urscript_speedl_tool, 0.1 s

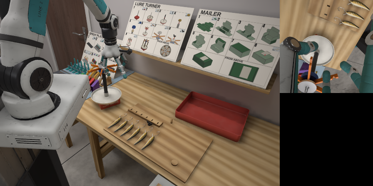R -143 471 919, 2 100 0, -96 2 -29, 62, tips 0 -40 146, 112 -36 130, 23 32 147, -23 31 147, -111 -36 131. Base. Camera 1561, 0 56 83, 100 1 0

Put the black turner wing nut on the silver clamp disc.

speedl(in_tool([0.155, -0.133, 0.166, -0.11, 0.03, 0.61]), a=5)
rq_move(154)
set_thumb([0.000, 0.000, 0.000])
set_index([0.000, 0.000, 0.000])
set_middle([0.000, 0.000, 0.000])
set_ring([0.000, 0.000, 0.000])
set_little([-0.010, -0.003, -0.009])
set_base([0.000, 0.000, 0.00])
